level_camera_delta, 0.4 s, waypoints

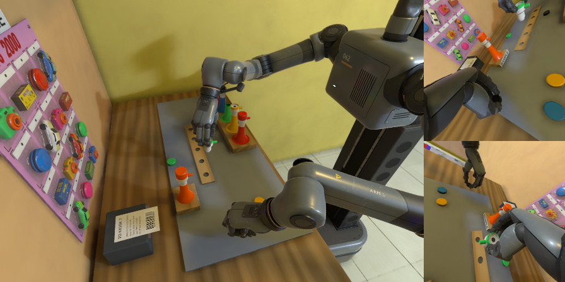R -27 478 568, -1 100 0, -39 0 -92, 25, tips 17 27 123, 25 69 124, 6 69 124, -13 40 60. L 63 551 286, 0 100 0, 93 0 -37, 15, tips 16 -30 123, 25 -61 125, 6 -62 124, -13 -40 64. Base. Camera 626, -2 65 76, 100 3 0

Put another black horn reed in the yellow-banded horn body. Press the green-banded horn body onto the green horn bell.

R527471592500499500485t505537484i499482494m500480492r500501498 L508434565500514500486t501495499i500504499m500502499r500500495 B500500500
